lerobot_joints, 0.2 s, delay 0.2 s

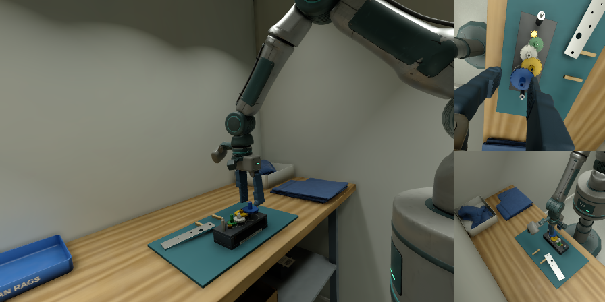R joints 0 37 108 -2 35 103, 562 -6 118, 2 -2 -100, 98 -21 2, 51. Torso joints 282. Base. Camera 178 582 370, 60 -79 -13, -80 -59 -8
{"j1.pos": 0.1, "j2.pos": 36.8, "j3.pos": 107.6, "j4.pos": -1.9, "j5.pos": 34.6, "j6.pos": 103.4, "grip.pos": 56, "t1.pos": 281.6, "forward.pos": 0.0, "left.pos": 0.0, "turn_left.pos": 0.0}

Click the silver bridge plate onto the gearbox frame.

{"j1.pos": -5.9, "j2.pos": 42.3, "j3.pos": 96.6, "j4.pos": -6.3, "j5.pos": 36.9, "j6.pos": 115.2, "grip.pos": 56, "t1.pos": 281.5, "forward.pos": -0.1, "left.pos": 0.1, "turn_left.pos": 0.0}
